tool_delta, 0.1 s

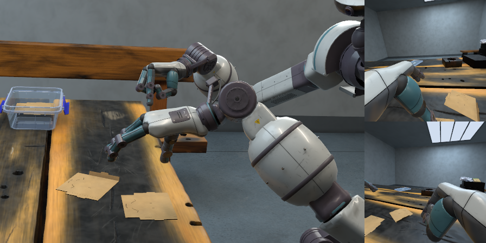R -60 426 1540, -22 75 -63, -89 -42 -18, 0, tips 30 55 100, 26 59 153, 9 55 93. L -60 438 1137, -46 83 32, 82 26 52, 119, tips 21 14 152, 30 -130 154, 6 -130 154. Camera 1373, 2 30 95, 100 -8 0

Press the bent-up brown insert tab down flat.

R520524552500494478500t500500500i500501501m500500500 L540481540494492525500i500500500m500500500
